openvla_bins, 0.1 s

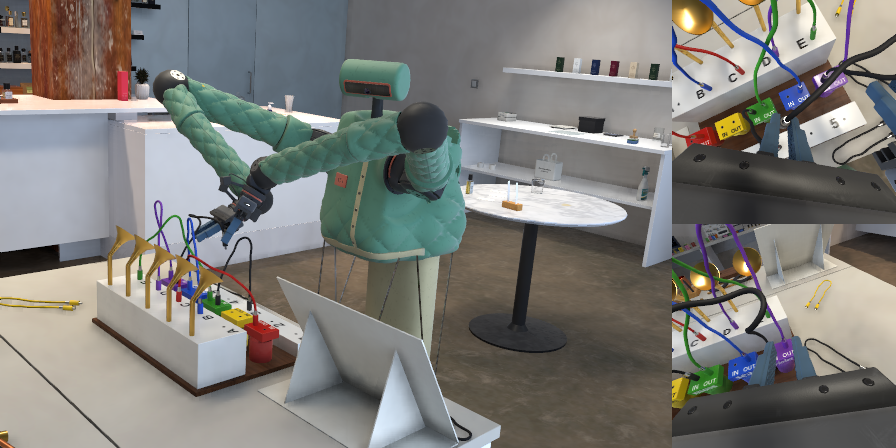R -392 33 2079, -78 50 -36, -53 -24 81, 23. L -294 39 1956, -51 86 -7, -14 -1 99, 13. Base. Camera 780, 6 -97 -25

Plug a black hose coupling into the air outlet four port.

118 130 142 128 128 128 54 130 134 137 133 118 131 0 128 128 128
